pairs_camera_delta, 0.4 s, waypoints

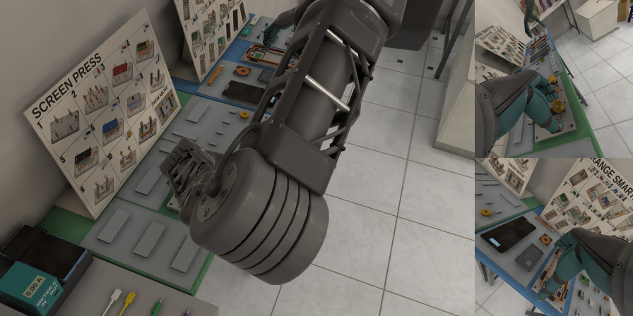R 146 -328 1279, -2 68 73, -98 -16 13, 96, tips 15 -12 123, 21 106 124, 4 106 125, -13 107 122. L -50 73 937, -2 68 73, -25 71 -66, 46, tips 11 -9 124, 24 -70 125, 6 -70 125, -10 -40 66. Base. Camera 801, 2 -68 -73

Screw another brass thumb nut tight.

R: position x=+1 y=+0 z=+0 rotation rx=+0.2 ry=-0.1 rz=+0.1 thumb thumb_x=+0 thumb_y=+0 thumb_z=+0 index index_x=+0 index_y=+0 index_z=+0 ring ring_x=+0 ring_y=+0 ring_z=+0 | L: position x=+2 y=+4 z=+3 rotation rx=+0.8 ry=-17.2 rz=-18.7 grip=-12 thumb thumb_x=+3 thumb_y=-13 thumb_z=+1 index index_x=+0 index_y=+1 index_z=+1 middle middle_x=+0 middle_y=+0 middle_z=+0 ring ring_x=+0 ring_y=+0 ring_z=-1 | base forward=+0 left=+0 turn_left=+0.0
